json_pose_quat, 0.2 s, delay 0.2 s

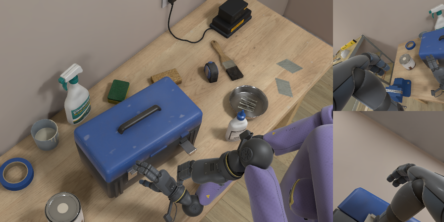R 649 -144 199, 89 -43 -17, 15 -7 99, 83, tips 17 -11 104, 26 91 107, 7 91 107. L 492 16 515, 0 0 -100, -100 0 0, 83, tips 17 11 104, 26 -92 107, 7 -92 107. Camera 614 512 1531, -2 -56 -82, -100 -5 6
{"right": {"position": [0.649, -0.144, 0.199], "rotation": [0.547, 0.645, 0.407, 0.344], "gripper": 0.083, "thumb": [0.017, -0.011, 0.104], "index": [0.026, 0.091, 0.107], "middle": [0.007, 0.091, 0.107]}, "left": {"position": [0.492, 0.016, 0.515], "rotation": [0.001, 0.707, -0.707, -0.001], "gripper": 0.083, "thumb": [0.017, 0.011, 0.104], "index": [0.026, -0.092, 0.107], "middle": [0.007, -0.092, 0.107]}}

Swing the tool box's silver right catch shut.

{"right": {"position": [0.641, -0.136, 0.200], "rotation": [0.547, 0.646, 0.408, 0.343]}, "left": {"rotation": [0.000, 0.707, -0.707, -0.001]}}
